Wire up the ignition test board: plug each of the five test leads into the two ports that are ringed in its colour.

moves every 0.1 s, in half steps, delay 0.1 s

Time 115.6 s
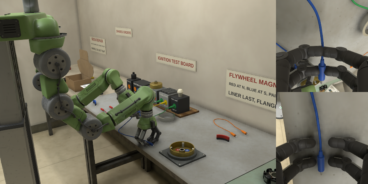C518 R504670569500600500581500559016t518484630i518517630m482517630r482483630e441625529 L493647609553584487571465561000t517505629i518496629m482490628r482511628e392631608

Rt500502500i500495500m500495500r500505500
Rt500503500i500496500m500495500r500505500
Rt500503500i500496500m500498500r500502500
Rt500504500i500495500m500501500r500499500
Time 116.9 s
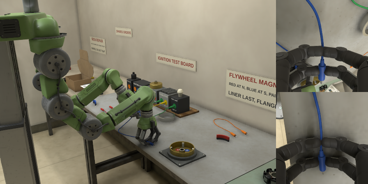C518 R504670569500600500581500559000t518493630i518506630m482511629r482488629e441625529 L493647609553584487571465561000t517505629i518496629m482490628r482511628e392631608

Rt501523479i500468465m500466468r500534468
R498496500i500468466r500534469
R498490500t501523480m500466469
R500478498t499523480 L497496503500496498500
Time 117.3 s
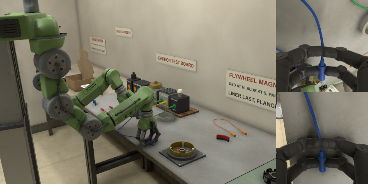C518 R504670569500600500581500559000t520495628i518503628m482510628r482489628e441625529 L493647609553584487571465561000t517505629i518496629m482490628r482511628e392631608

R500464498t498523480 L495492505498492498500
R498454498500496498500 L491484508496488499500
R497446497499492494500 L490476510493482497500
R496438493497478486500 L486470513493476495500
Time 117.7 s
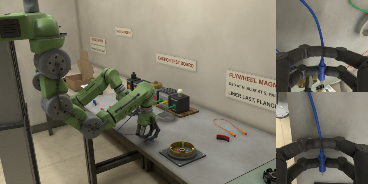C518 R504664569501600500580499560000t518495629i518504629m482510628r482489628e441623529 L492646610554583488568465565000t517505629i518496629m482490628r482511628e391631608

R495432487495462478500t501523479 L485466515491472494500
R496424480489448470500 L483464516489470494500
R495416478484440464500 L483464518489470494500
R495414478480436461500i500466465 L485464517488470492500t501477479
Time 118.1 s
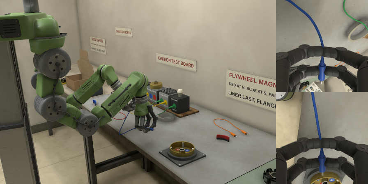C518 R504649567517599499561491578000t519495629i518504629m482510628r482489628e436620527 L489639614559581493552469579000t517505629i518496629m482490628r482511628e389631608

R497412476473436461500 L485464517488470492500
R497414476467438462500e458482476 L483466518488472492500i500534465e496502499
R495414477463440463500 L485466517488472490500r500465469e493504497
R495420478464446465500 L487468517488476490500i500534464e493500497
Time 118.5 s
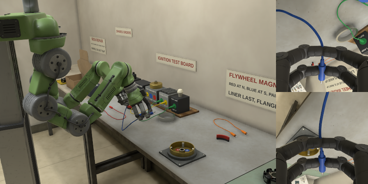C518 R504630562545589496516496599000t520495628i518504629m482510628r482489628e427617522 L486631618564577500532474591000t518505629i518496629m482490628r482511628e387631607

R496428480465454469500 L488472513490480492500e495498497
R497446484471466478500 L491480508493484495500e498498498
R498466490481480486500 L493490506495490497500e500500498
R499484496490490492500 L497494503e500500498
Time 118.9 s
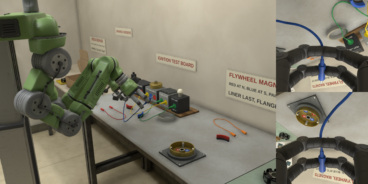C518 R504615558565575495484521596000t520495628i518504629m482510628r482489628e421615518 L484626621568573504515480597000t518505629i518496629m482490628r482511628e385631607

Le500500500
hold
R498500498500502500500
hold
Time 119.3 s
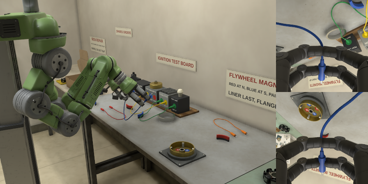C518 R504613557568573494480526594000t520495628i518504629m482510628r482489628e420615517 L484625622568573505514481597000t518505629i518496629m482490628r482511628e385631607

Ri500466464
hold
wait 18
B500502501
B499510505
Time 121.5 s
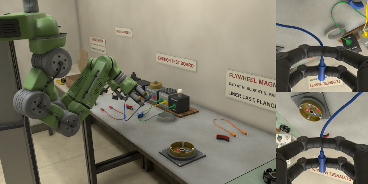C518 R504613557568573494481526595000t520495628i518504629m482510628r482489628e420615517 L484625622568573505514481597000t518505629i518496629m482490628r482511628e385631607

B497524511
B496536516
L492500512 B496538517
B497531514
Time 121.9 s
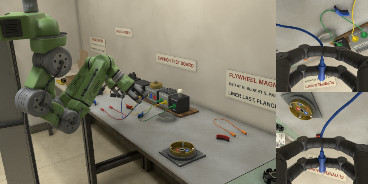C518 R500613570568573496477526594000t520495628i518504629m482510628r482489628e418615526 L478625634568573507510481598000t518505629i518496629m482490628r482511628e380631615

B499516507
B502508504
B508512507
B514525513
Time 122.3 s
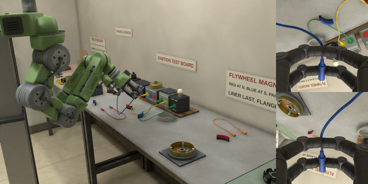C518 R496612581569573498475526593000t520495628i518504629m482510628r482489628e415615536 L473625644568573509508481598000t518505629i518496629m482490628r482511628e375631624

B519537518
B523548522
B526555525
B527558527
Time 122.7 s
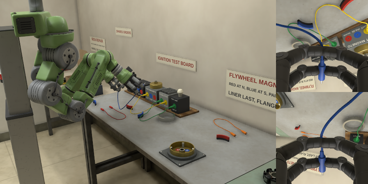C518 R498612607569573502470526592000t520495628i518504629m482510628r482489628e419615554 L471625669567573513502481598000t518505629i518496629m482490628r482511628e374631639

B527557527
B526554526
B524549524
B521542521
